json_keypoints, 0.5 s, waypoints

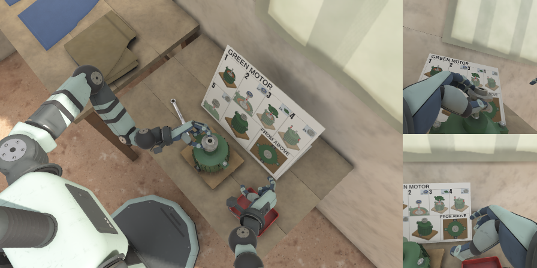R 497 -204 233, 31 68 -67, 91 -42 0, 48, tips 12 -2 103, 12 81 104, 6 36 62, -8 34 55. L 488 10 188, 36 -88 -31, -90 -24 -35, 27, tips 21 -15 104, 20 -55 105, 3 -54 105, -8 -36 46. Base. Camera 318 -271 1136, 17 30 -94, 75 -66 -8
{"right": {"points": [459.8, -285.8, 313.1, 466.4, -190.1, 233.4, 527.9, -218.6, 233.1], "thumb": [12.3, -1.9, 103.5], "index": [12.2, 80.6, 104.3], "middle": [5.5, 36.2, 62.0], "ring": [-8.2, 33.7, 55.0]}, "left": {"points": [445.2, 116.1, 225.1, 466.6, 4.6, 179.5, 509.6, 16.3, 196.0], "thumb": [21.0, -14.6, 104.5], "index": [20.4, -54.9, 105.0], "middle": [3.3, -54.4, 105.1], "ring": [-8.3, -36.5, 46.5]}, "base": [0.0, 0.0, 0.000]}

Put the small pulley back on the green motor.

{"right": {"points": [460.0, -285.2, 313.1, 466.6, -189.6, 233.4, 528.2, -218.1, 233.2], "thumb": [12.4, -1.8, 103.6], "index": [12.2, 81.1, 103.8], "middle": [5.6, 36.3, 60.5], "ring": [-8.2, 33.7, 55.1]}, "left": {"points": [441.6, 120.4, 212.0, 472.6, 7.9, 179.3, 501.5, 16.9, 192.4], "thumb": [15.9, -58.5, 84.4], "index": [17.9, -36.7, 97.9], "middle": [4.4, -29.9, 90.1], "ring": [-8.3, -36.5, 46.4]}, "base": [-0.4, 0.0, -0.001]}
